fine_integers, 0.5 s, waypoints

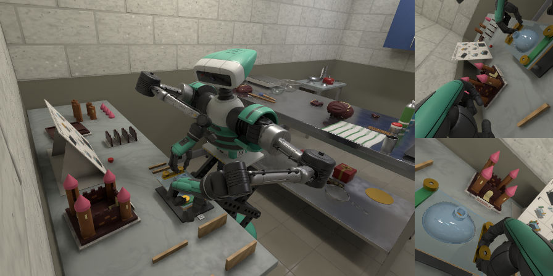R 332 71 89, 1 -1 -100, 100 -9 1, 20, tips 10 30 124, 21 63 125, 9 68 126, -9 40 60, -21 40 54. L 519 367 187, 39 -13 -91, -4 99 -16, 16, tips 17 -26 107, 17 -69 108, 6 -44 74, -10 -40 66, -21 -39 60. Base. Camera 771 787 658, -55 -70 -45, -80 59 7
33187,7120,8859,23133,21120,15,2005,1038,3028,12395,2057,6305,12538,869,6761,12619,-934,3991,6009,-2101,3964,5416,51921,36738,18654,-1069,27315,-2137,1559,1699,-2564,10664,1697,-6871,10799,638,-4375,7427,-1002,-3986,6583,-2107,-3884,5967,0,0,0

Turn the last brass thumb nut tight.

33325,7006,8996,26468,16684,27,0,2244,7264,10165,2006,4008,11541,483,4034,11316,-992,4039,5737,-2105,4075,5198,51860,36615,18727,-1064,27307,-2122,1552,1685,-2485,10670,1673,-6867,10790,638,-4379,7440,-1008,-3964,6552,-2144,-3923,5905,-1,-17,-4
